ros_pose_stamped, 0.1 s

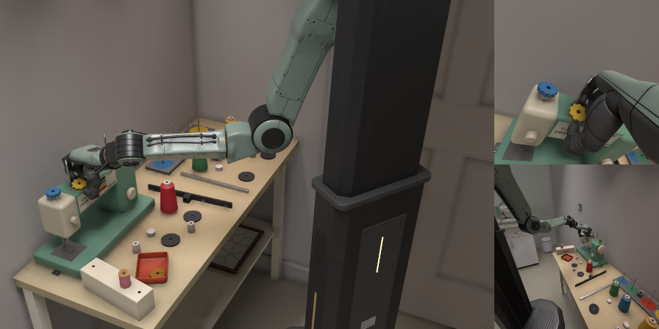R 417 544 222, 26 23 -94, 90 31 32, 28, tips 22 23 129, 22 90 131, 8 52 89, -14 48 80. Base. Camera -918 764 1102, 74 -41 -54, -48 -88 0
pose: {position: {x: 0.4173, y: 0.5443, z: 0.2216}, orientation: {x: 0.564, y: 0.807, z: 0.169, w: 0.041}}
gripper: {position: 0.0285}
thumb: {thumb_x: 0.0216, thumb_y: 0.0233, thumb_z: 0.1287}
index: {index_x: 0.0218, index_y: 0.0896, index_z: 0.1305}
middle: {middle_x: 0.0080, middle_y: 0.0522, middle_z: 0.0891}
ring: {ring_x: -0.0136, ring_y: 0.0482, ring_z: 0.0797}
base: {forward: 0.0000, left: 0.0000, turn_left: 0.000}

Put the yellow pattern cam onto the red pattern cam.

pose: {position: {x: 0.4173, y: 0.5444, z: 0.2218}, orientation: {x: 0.564, y: 0.807, z: 0.170, w: 0.041}}
gripper: {position: 0.0219}
thumb: {thumb_x: 0.0226, thumb_y: 0.0289, thumb_z: 0.1287}
index: {index_x: 0.0228, index_y: 0.0830, index_z: 0.1305}
middle: {middle_x: 0.0080, middle_y: 0.0522, middle_z: 0.0892}
ring: {ring_x: -0.0136, ring_y: 0.0482, ring_z: 0.0798}
